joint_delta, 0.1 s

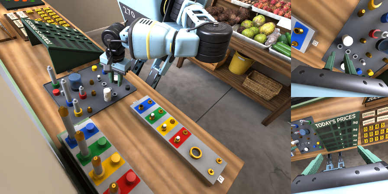R joints 139 38 -77 97 115 -114 67, 438 -193 375, 0 0 -100, 0 -100 0, 110. L joints 125 55 -108 120 91 -79 87, 425 248 82, 0 0 -100, 38 -93 0, 28. Torso joints 432. Base. Camera 739 676 575, -53 -43 -73, -72 68 12

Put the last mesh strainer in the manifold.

R500500501500500500500500 L486412508482500512550500 B500500500
